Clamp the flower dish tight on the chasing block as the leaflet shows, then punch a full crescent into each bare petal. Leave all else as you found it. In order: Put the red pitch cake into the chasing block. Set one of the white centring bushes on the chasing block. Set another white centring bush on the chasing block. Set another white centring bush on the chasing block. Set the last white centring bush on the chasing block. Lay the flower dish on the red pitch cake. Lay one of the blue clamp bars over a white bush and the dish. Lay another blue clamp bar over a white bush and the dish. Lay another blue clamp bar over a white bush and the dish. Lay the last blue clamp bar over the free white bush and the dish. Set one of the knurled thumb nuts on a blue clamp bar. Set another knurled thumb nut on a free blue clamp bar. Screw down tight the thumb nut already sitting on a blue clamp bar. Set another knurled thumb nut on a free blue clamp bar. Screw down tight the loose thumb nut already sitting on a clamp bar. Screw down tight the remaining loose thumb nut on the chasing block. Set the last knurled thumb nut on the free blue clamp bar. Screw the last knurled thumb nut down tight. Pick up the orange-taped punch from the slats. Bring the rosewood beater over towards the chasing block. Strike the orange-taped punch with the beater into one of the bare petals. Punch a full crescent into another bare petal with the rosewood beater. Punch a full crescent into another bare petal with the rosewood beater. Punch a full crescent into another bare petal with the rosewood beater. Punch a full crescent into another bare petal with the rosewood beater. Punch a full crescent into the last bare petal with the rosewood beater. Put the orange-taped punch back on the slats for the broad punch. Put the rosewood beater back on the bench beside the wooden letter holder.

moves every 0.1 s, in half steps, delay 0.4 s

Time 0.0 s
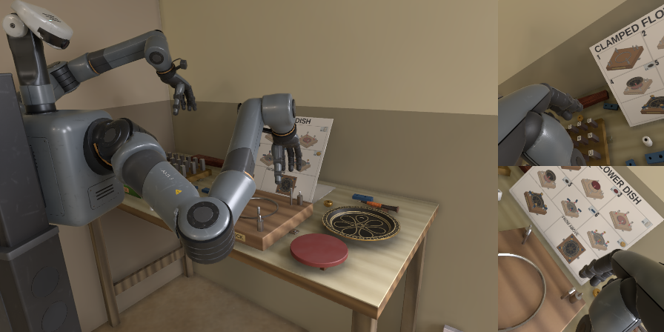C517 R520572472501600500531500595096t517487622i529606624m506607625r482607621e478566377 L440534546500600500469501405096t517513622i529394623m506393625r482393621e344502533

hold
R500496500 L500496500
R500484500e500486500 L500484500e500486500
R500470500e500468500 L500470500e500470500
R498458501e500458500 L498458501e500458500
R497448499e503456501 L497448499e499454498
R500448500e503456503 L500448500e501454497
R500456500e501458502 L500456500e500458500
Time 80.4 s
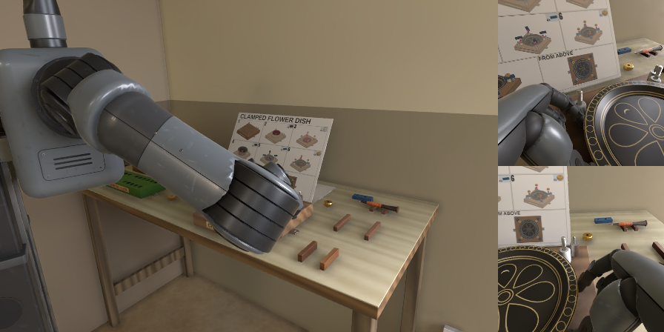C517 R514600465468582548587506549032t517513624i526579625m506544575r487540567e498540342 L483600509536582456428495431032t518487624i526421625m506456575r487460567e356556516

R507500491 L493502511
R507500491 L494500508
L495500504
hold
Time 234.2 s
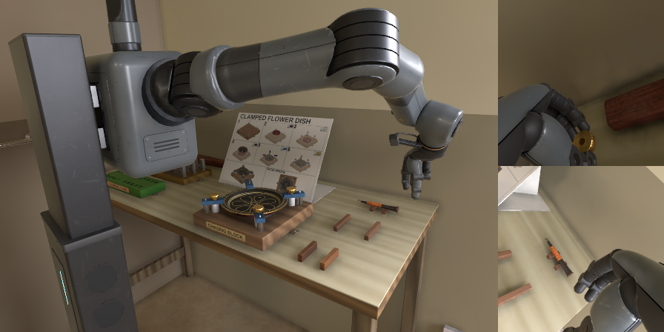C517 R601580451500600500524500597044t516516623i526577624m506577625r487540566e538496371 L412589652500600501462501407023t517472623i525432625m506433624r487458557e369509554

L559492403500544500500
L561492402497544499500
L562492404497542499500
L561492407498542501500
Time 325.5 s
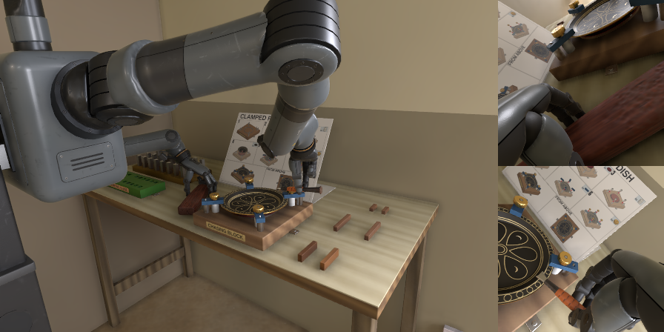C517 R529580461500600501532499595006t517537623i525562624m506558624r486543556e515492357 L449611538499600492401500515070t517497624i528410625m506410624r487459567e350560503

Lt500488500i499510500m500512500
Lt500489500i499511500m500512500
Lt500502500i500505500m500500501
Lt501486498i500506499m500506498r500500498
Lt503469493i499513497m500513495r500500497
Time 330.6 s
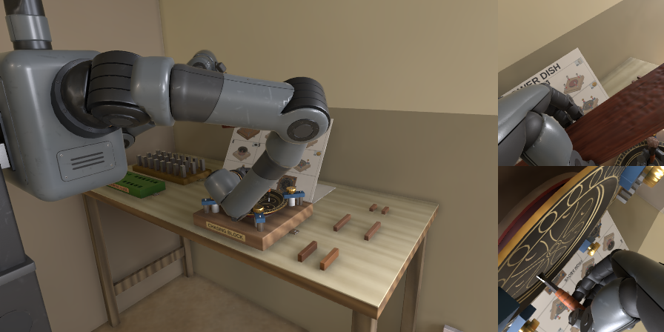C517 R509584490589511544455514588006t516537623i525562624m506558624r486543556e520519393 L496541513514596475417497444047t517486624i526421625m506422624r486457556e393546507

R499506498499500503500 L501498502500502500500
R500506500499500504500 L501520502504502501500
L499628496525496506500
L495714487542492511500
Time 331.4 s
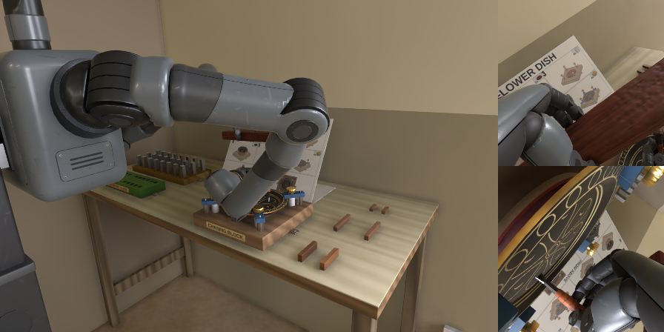C517 R509584491589512544455513588006t516537623i525561624m506558624r486543556e520519393 L496560513510599487418501443047t517486624i526421625m506422624r486457556e390550505

L499536498507498502500t504456485m500521493
L499684490535492509500e451560475
L497612492519496506500
L499442503489502498500
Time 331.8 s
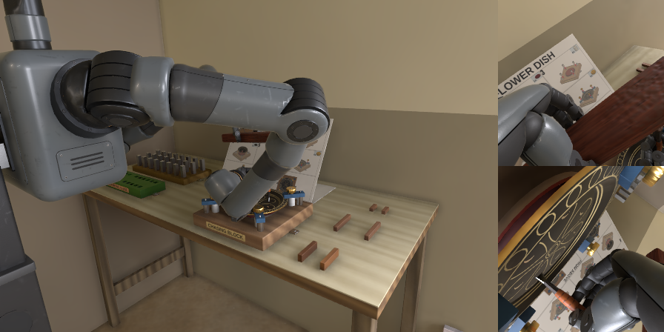C517 R509584491589512544455513588006t516537623i525561624m506558624r486543556e520519393 L496549513512597481417500445047t518486624i526421625m506423624r486457556e390551505

L503352509474506492500
L502372506476506492500
L499538498507498502500
L497686491536492511500
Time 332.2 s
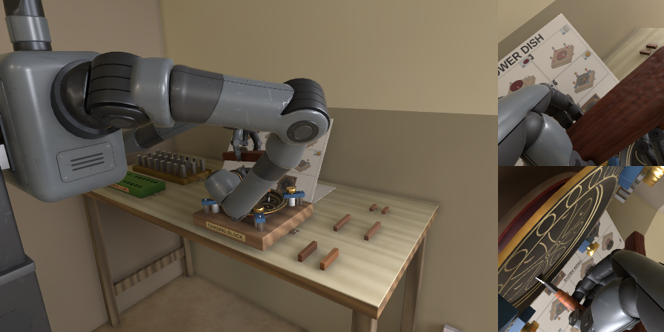C517 R509584491589512544455513588006t516537623i525561624m506558624r486543556e520519393 L496565513510599491418503442047t517486624i526421625m506423624r486457556e386556503

L497612492519496506500e468536486
L501444502490504495500e507480514
L503352509474506492500
L500374506476504493500
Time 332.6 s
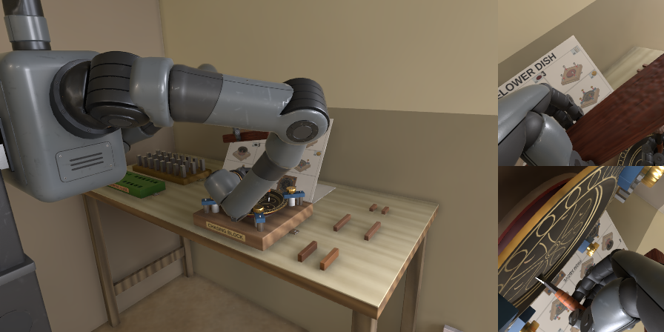C517 R509584491589512544455513588006t516537623i525561624m506558624r486543556e520519393 L496559513510599487418501443047t516486624i526421625m506422624r486457556e391550505

L499538498507498502500
L499684490536492511500
L497614492520496508500
L501444502490504495500
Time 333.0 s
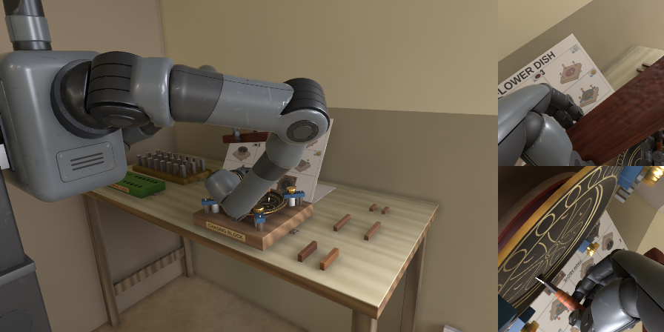C517 R509584491589512544455513588006t516537623i525561624m506558624r486543556e520519393 L496549513512597481417500444047t516486624i526421625m506422624r486457556e390551505

Rt507536481i500486495 L503354509473506490500
L500374506476504493500e531452523
L499538498508498504500e487508500
L499684490536494511500e452560472
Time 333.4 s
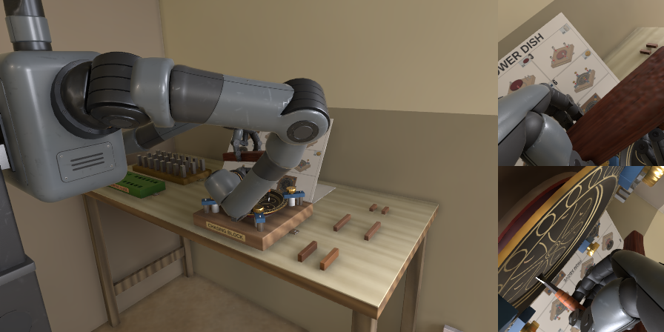C517 R509584491589512544455513588006t516537623i525561624m506558624r486543556e520519393 L496566513509599491418503442047t516486624i526421625m506422624r486457556e387556502

L497614492519498506500e470540481
L501446502490502495500e510484509
L503352509474504492500
L502372506476506493500
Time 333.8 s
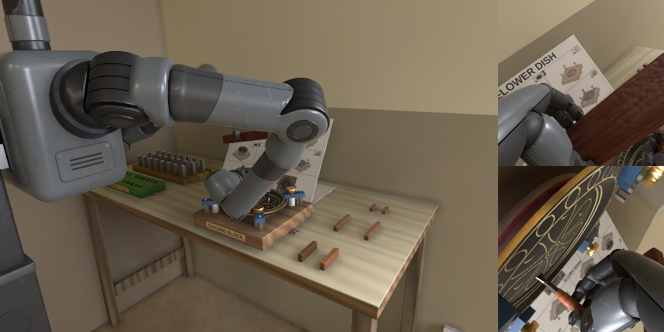C517 R509584491589512544455513588006t516537623i525562624m506558624r486543556e520519393 L496560513510599487418501443047t516486624i526421625m506422624r486457556e390550505

L499540496507498502500
L497686491535492509500
L497614492521498505500
L501444502490504497500
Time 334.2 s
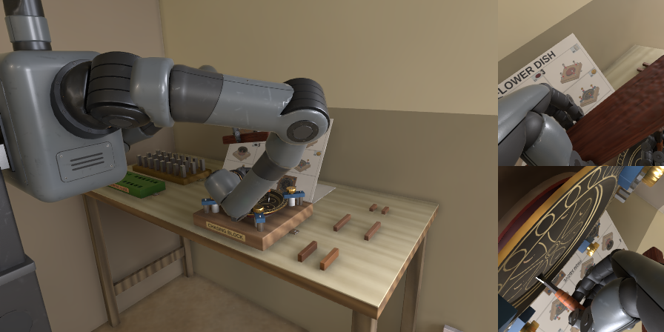C517 R509584491589512544455513588006t517537623i525562624m506558624r486543556e520519393 L496549514512597481417500444047t516486624i526421625m506422624r486457556e390551505

L503350509474504492500
L502374506476504493500e533452522
L499538498507498502500e487508498
L497686491536492511500e452560472
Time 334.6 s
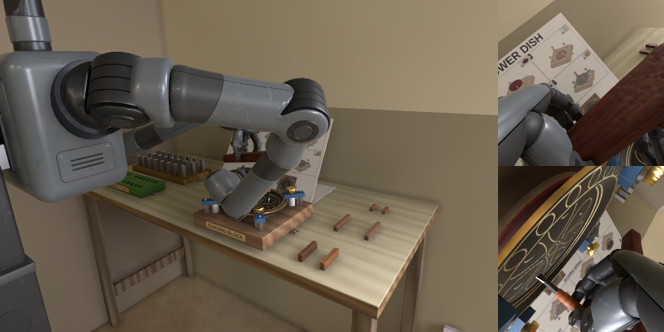C517 R509584491589512544455513588006t516537623i525561624m506558624r486543556e520519393 L496566513510599492418503443047t516486624i526421625m506422624r486457556e386556502

L497614491519498506500e471538483
L501444502490504495500
L503352509474506492500
L502372506475504494500
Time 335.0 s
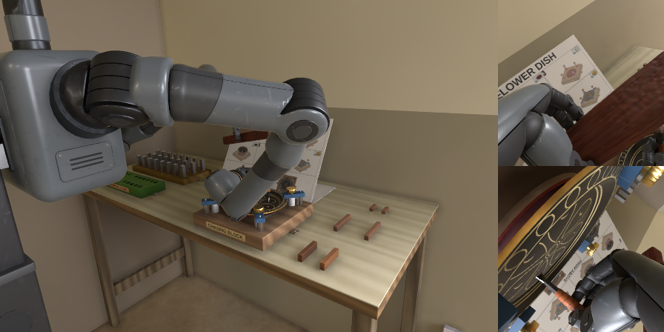C517 R509584491589512544455513588006t517537623i525562624m506558624r486543556e520519393 L496560513510599488418501443047t516486624i526421625m506422624r486457556e390550505

L499538498507498502500
L499686490536492511500
L497614491521498505500
L501444502490504495500
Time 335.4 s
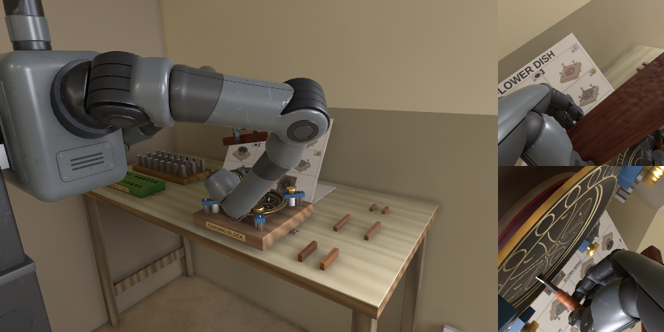C517 R509584491589512544455513588006t517537623i525562624m506558624r486543556e520519393 L496550513512598482417500444047t516486624i526421625m506422624r486457556e390551505

L502352512474504492500e533448529
R499504498 L501350508472506493500
R501488497 L501408504482504496500
R501472497e504476494 L503468501
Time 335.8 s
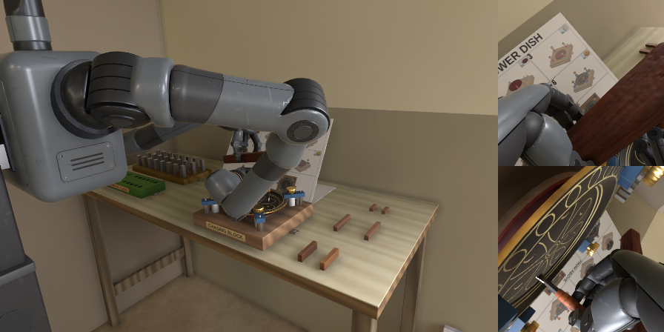C517 R509584491589512544455513588006t516537623i525561624m506558624r486543556e520519393 L496566513510599492418504443047t516486624i526421625m506422624r486457556e386556502

R500460500
R498460501
R497474499
hold
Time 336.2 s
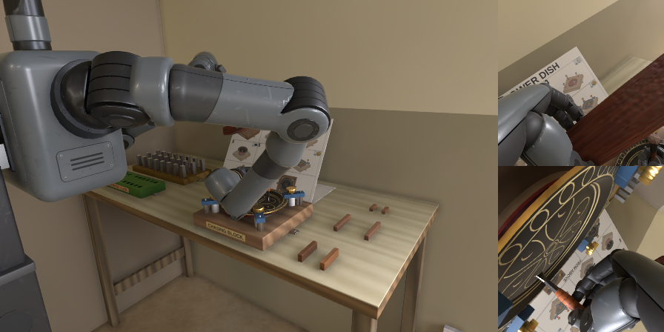C517 R509583490589513544455513588006t517537623i525562624m506558624r486543556e520518392 L496542514513596476416497445047t516486624i526421625m506422624r486457556e393546507

hold
hold
R500500500
hold
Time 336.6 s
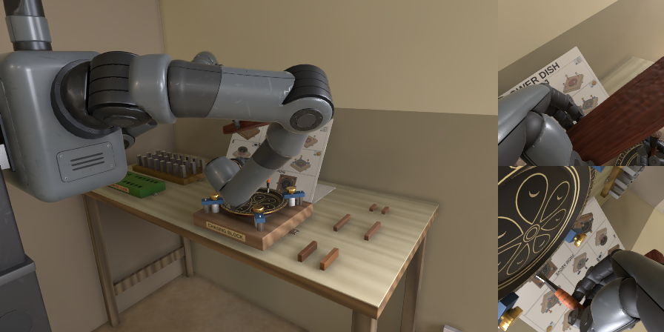C517 R509576490589513544454513588006t517537623i525562624m506558624r486543556e521514391 L496542514513596476416497445047t516486624i526421625m506422624r486457556e394546507

L497496499
hold
R502500499
hold
hold
